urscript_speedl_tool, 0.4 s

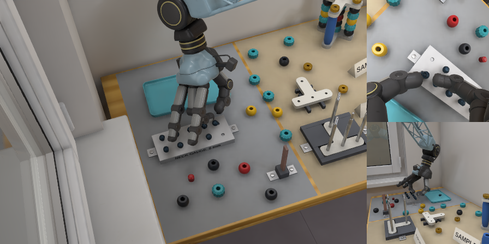R 10 883 716, 23 89 -39, -61 -19 -77, 15, tips 0 -20 158, 30 123 159, 0 18 160, -30 125 157. Base. Camera 1715, -6 78 62, 100 8 0

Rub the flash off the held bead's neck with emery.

speedl(in_tool([-0.010, -0.003, 0.017, 0.72, 0.37, -1.48]), a=5)
rq_move(230)
set_thumb([0.000, 0.000, 0.000])
set_index([0.000, 0.000, 0.000])
set_middle([0.000, 0.000, 0.000])
set_ring([0.000, 0.000, 0.000])
set_base([0.000, 0.000, 0.000])
